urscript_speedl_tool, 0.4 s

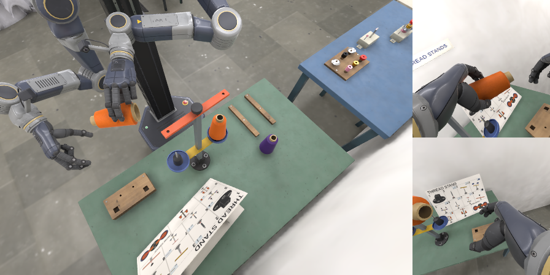R -383 589 221, 69 71 9, 11 2 -99, 80, tips 15 -1 124, 24 94 126, 6 95 125, -10 40 66, -21 39 60. L -243 483 288, 2 76 -66, -13 65 75, 53, tips 15 -13 124, 24 -80 125, 6 -82 125, -10 -43 56, -22 -41 51. Base. Camera 900, -1 92 40, 100 1 0

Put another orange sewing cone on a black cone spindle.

speedl(in_tool([0.097, -0.035, 0.019, 0.17, 0.15, -0.07]), a=5) # right
rq_move(42) # right
set_thumb([0.000, 0.000, 0.000]) # right
set_index([0.000, 0.000, 0.000]) # right
set_middle([0.000, 0.000, 0.000]) # right
set_ring([0.000, 0.000, 0.000]) # right
set_little([0.000, 0.000, 0.000]) # right
speedl(in_tool([-0.089, 0.033, -0.040, -0.02, 0.44, -0.53]), a=5) # left
rq_move(154) # left
set_thumb([0.000, 0.000, 0.000]) # left
set_index([0.000, 0.000, 0.000]) # left
set_middle([0.000, 0.000, 0.000]) # left
set_ring([0.000, 0.000, 0.000]) # left
set_little([0.000, 0.000, 0.000]) # left
set_base([0.000, 0.000, 0.000])
